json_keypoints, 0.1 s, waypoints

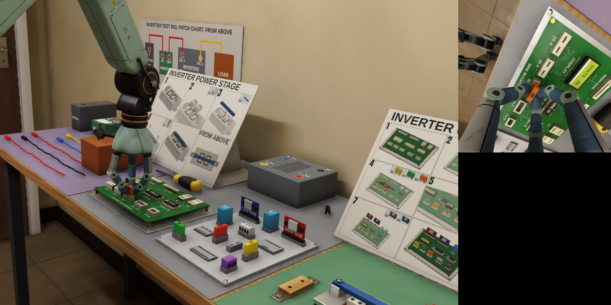R 433 180 48, -6 4 -100, 100 0 -6, 8, tips 0 -15 145, 6 8 144, -7 8 145. Base. Camera -107 -766 451, 64 72 -28, 75 -65 5
{"arm": {"points": [440.3, 174.8, 167.4, 419.4, 179.7, 48.5, 447.4, 179.6, 46.9], "thumb": [0.0, -15.2, 145.2], "index": [6.4, 7.8, 144.2], "middle": [-7.4, 7.8, 145.1]}, "base": [0.0, 0.0, 0.000]}

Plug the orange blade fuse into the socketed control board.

{"arm": {"points": [439.6, 174.7, 165.7, 418.3, 179.7, 46.7, 448.7, 179.6, 45.2], "thumb": [0.0, -15.7, 144.9], "index": [6.6, 8.2, 143.8], "middle": [-8.0, 8.2, 144.7]}, "base": [-0.7, -0.2, 0.000]}
